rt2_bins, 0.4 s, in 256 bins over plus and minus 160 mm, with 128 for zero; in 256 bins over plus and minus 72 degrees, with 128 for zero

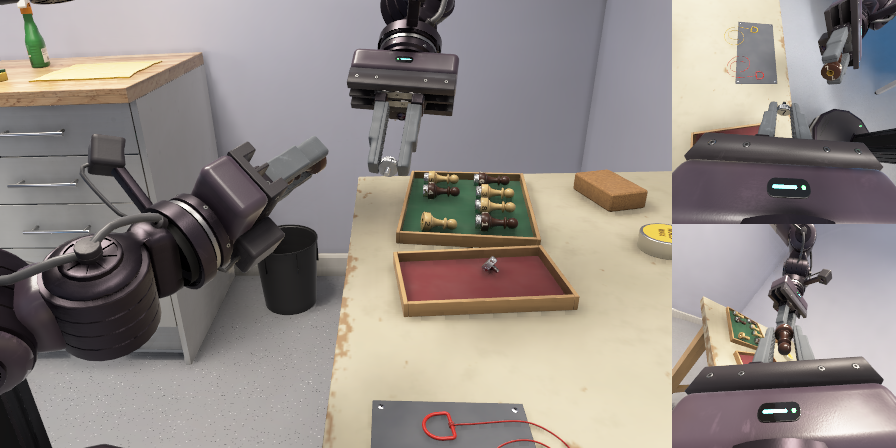R 443 286 193, -13 98 15, 68 -2 73, 26. L 461 382 174, 36 -66 -66, -84 -54 7, 19. Camera 803 -10 350, -67 61 -43, 69 72 -5

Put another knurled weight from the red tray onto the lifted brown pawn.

0 128 128 128 128 128 128 255 110 95 152 124 117 91 255
